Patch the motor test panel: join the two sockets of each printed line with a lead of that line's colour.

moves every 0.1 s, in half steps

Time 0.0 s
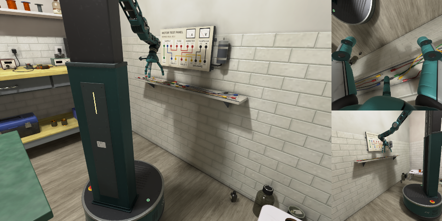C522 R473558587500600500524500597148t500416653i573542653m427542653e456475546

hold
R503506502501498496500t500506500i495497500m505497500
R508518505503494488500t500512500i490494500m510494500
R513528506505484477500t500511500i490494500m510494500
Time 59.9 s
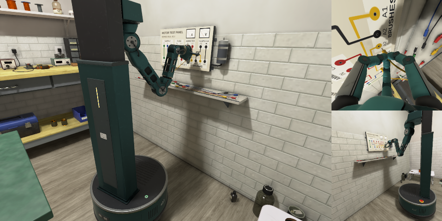C522 R541530587528553580424563485001t500494650i508505653m490506653e488571525

Rt500504498i489494493m512493493
Rt500505498i488493493
Rt500506497i487492492m514492492
hold
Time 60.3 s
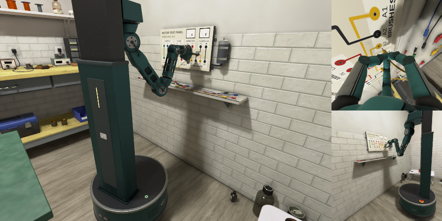C522 R541530587528553580424563485000t500495650i508505653m491505653e488571525

Ri486492492
R500500500505504496500
R503500499513514487500
R502500501514516485500
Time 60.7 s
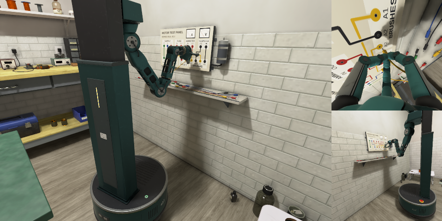C522 R541530587533548581426566491000t500495650i508505653m491505653e484573524

R502498504508508491500
R506500506
R506502506
R504502505
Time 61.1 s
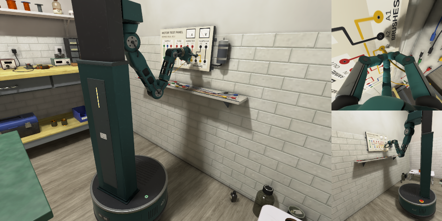C522 R542530588538544582428570496000t500495650i508505653m491505653e481575524

hold
hold
hold
hold
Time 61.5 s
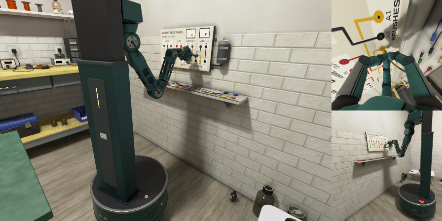C522 R542530588538544582428570496000t500495650i508505653m491505653e481575524

R506500506t500508496i483490489m517490489
R510500511t500515490i473485479m526485480
R512502515t500517489i471483476m529483477
R515504517t500515490i472484478m527485479
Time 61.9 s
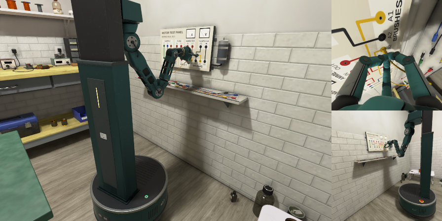C522 R543529589538543582428570496000t500498649i508505653m492505652e482575525

R514506519t500513492i474485480m525486481
R515508521t500509495i479488485m520488486
R518510524t500505498i484490490m515491490
R520510525t500501500i489494494m510494494
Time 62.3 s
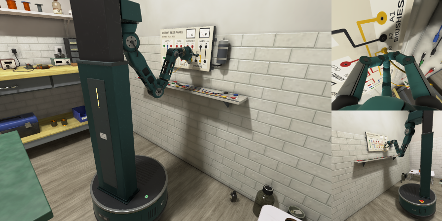C522 R544529590538543582428570496000t500498649i508505653m492505653e482574525

R518510524t500499501i491495496m508496496
hold
R514508519
hold
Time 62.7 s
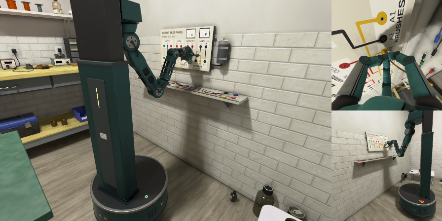C522 R544530591538544582428570496000t500497649i509505653m491505652e482574526

hold
hold
hold
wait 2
R508504510
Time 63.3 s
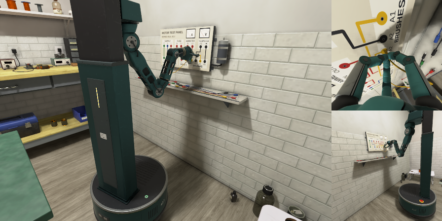C522 R544530591538544582428570496000t500497650i509505653m491505652e482574526

R503502502
R502502501t500496501i495497497m504498497
R502502501t500490502i502501498m498501499
R502500501t500487502i507504499m493504499
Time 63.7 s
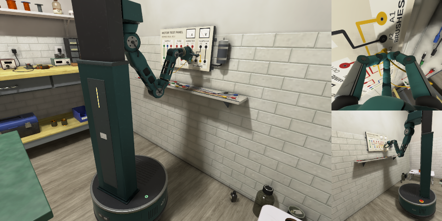C522 R544530591538544582428570496006t500489651i510506652m490506652e482574525

R501500498t500489502i508505500m493504500
R499498497m494503501
R501496496t500498500i503502500
R498492492m499500500
